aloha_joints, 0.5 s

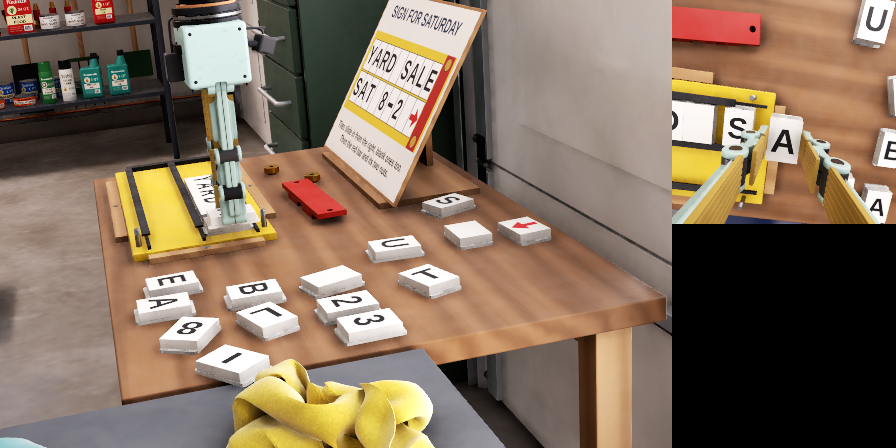R joints -1 41 111 -3 28 3, 750 2 73, 0 -2 -100, 0 -100 2, 43. Torso joints 69. Camera 587 -1341 456, 21 93 -30, 96 -25 -9
[-0.012, 0.719, 1.937, -0.045, 0.490, 0.055, 0.25, 0.069]

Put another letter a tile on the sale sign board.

[-0.011, 0.751, 1.942, -0.013, 0.450, 0.026, 0.19, 0.069]
